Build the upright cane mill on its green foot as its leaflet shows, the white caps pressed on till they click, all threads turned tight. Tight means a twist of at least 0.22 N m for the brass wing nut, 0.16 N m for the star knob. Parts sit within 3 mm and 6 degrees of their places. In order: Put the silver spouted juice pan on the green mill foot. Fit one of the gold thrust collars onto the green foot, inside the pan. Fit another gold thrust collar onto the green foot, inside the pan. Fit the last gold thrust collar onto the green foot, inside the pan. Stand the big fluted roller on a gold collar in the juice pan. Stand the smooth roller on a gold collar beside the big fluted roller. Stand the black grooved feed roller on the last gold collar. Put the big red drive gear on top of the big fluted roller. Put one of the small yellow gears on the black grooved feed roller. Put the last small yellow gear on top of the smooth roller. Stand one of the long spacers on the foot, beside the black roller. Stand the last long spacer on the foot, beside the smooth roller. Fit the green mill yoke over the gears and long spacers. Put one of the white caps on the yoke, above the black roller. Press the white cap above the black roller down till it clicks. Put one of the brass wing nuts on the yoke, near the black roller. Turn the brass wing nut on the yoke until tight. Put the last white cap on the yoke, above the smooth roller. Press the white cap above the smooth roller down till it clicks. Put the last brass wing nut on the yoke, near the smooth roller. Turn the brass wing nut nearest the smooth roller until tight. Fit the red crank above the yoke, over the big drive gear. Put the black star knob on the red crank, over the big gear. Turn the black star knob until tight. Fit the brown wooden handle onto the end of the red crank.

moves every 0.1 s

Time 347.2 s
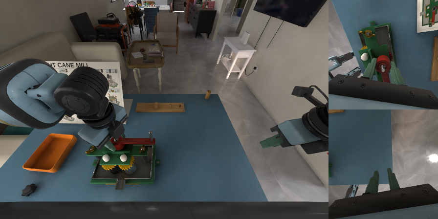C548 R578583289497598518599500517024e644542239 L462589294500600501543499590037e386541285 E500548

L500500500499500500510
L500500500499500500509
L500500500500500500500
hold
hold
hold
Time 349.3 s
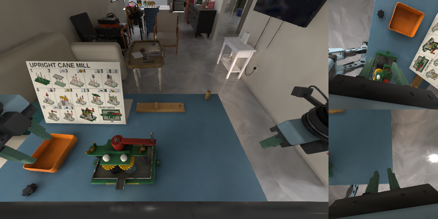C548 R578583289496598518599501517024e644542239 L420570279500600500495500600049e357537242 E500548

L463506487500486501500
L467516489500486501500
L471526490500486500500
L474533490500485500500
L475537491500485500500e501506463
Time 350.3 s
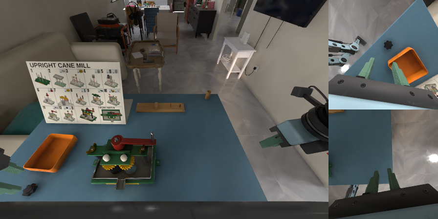C548 R578583290496598518599501517024e644542239 L389602269500600500442500582049e355542200 E500548

L477535491500486501500
L483527493500489501500
L490516496501493500500e502502493
L495508499
L498502500
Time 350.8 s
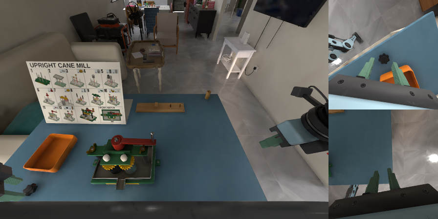C548 R578583290497598518599500517024e644542239 L381615266500600500429500570049e357542195 E500548

hold
hold
hold
L500505501
L499511502499499500500
L499518502
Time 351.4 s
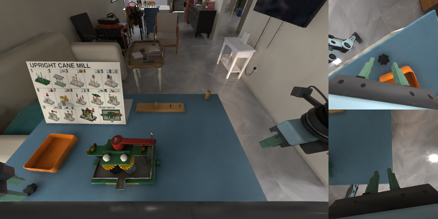C548 R578583290497598518599500517024e644542239 L381617267500600500429500570049e356542197 E500548

L499520501
L500516500
L500510500
L500505500
hold
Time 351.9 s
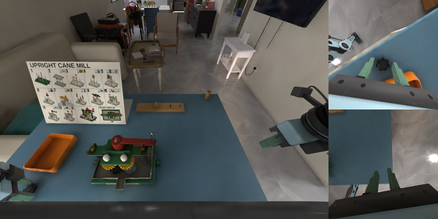C548 R578583290497598518599500517024e644542239 L381624267500600499428501570049e355542200 E500548

L500500500
L500500500500499500460
L500500500500499500460
L500500500500500500460
L500500500500501500465
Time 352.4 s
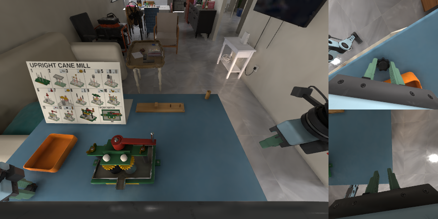C548 R578583290497598518599500517024e644542239 L381624267500600499428501569034e355542200 E500548

hold
hold
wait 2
L501494500
L502487501500501500500
L506477503500506500500
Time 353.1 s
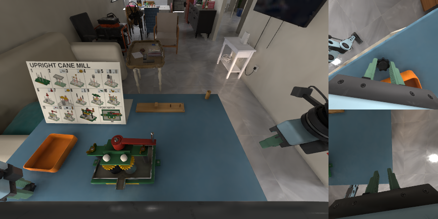C548 R578583290497598518599500517024e644542239 L381621267500600500429500570034e355542199 E500548

L512469505500513500500e500502498
L519466507500520500500e499504506
L523465508500525500500e498504513
L525464509500528499500
L526465510499528499500
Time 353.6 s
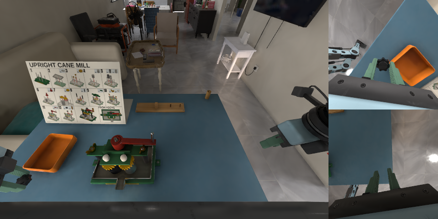C548 R578583289497598517599500517024e644542239 L391603270500600500461500592034e355542203 E500548

L527465510499528500500
L527464510500529500500
L526465509500528499500
L526465509499528499500
L526466509499528500500
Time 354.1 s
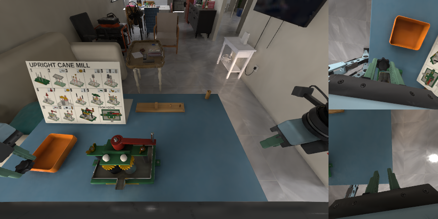C548 R578583289497598518599500517024e644542239 L406583275499600500514500599034e353541221 E500548

L527469510500527500500
L530477511500527499500
L533486512500526500500e509489546
L538494513500527500500e514488549
L541499514500528500500
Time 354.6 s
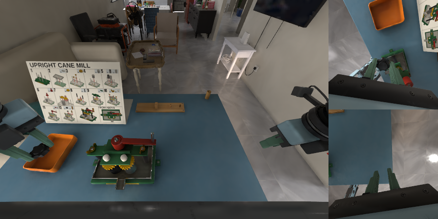C548 R578583289497598518599500517024e644542239 L423573281499600500561501579034e358536245 E500548

L542501514499528499500
L540500514500526499500
L540501514500526500500
L540500514500526500500
L541500514500527500500e533495539
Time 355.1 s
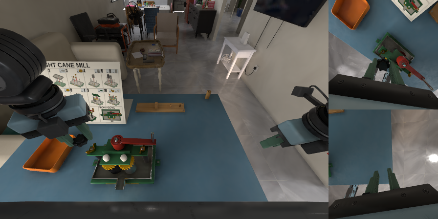C548 R578583289497598518599500517024e644542239 L445573288499600500592501538034e373534272 E500548

L540501514500527499500e534496534
L535503512500523499500
L526505509500517500500
L515506505500511500500
L506505502
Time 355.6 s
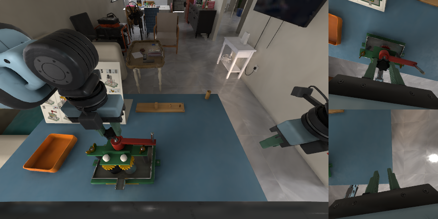C548 R577583289497598517599500517024e644542239 L462575294499600500600501502034e387534285 E500548

L501504500
hold
L500500500500500500500
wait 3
L500501500
L499503500501500499500
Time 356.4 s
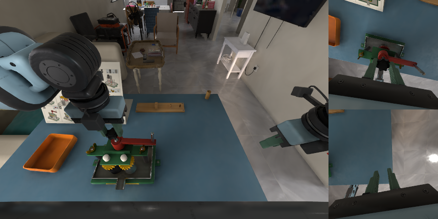C548 R578583290497598518599500517024e644542239 L462576294499600500600501501034e387534285 E500548

L499505500
L499505500501500499500
L500505501
L500505501
L500504500
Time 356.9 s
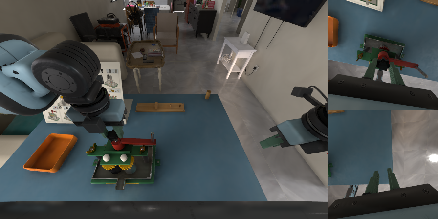C548 R578583290497598518599500517024e644542239 L462579294500600501600500501034e386536285 E500548

L500503500
L500503500
L500504500
L500505500
L500505500
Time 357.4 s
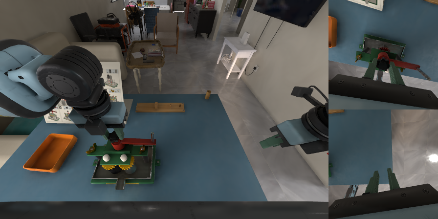C548 R578583290497598518599500517024e644542239 L462581294500600501600500501034e386537285 E500548

L500505500
L500505500
L500500500
hold
hold
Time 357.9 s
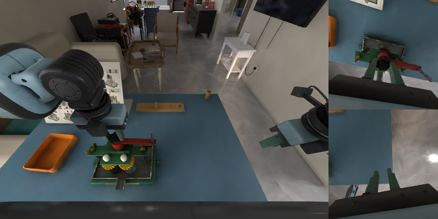C548 R578583290497598518599500517024e644542239 L462582294500600501600500501034e386538285 E500548

hold
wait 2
L500500500500522500500
L501500500500543501500
L501500500500551501500
L501501500500547501514
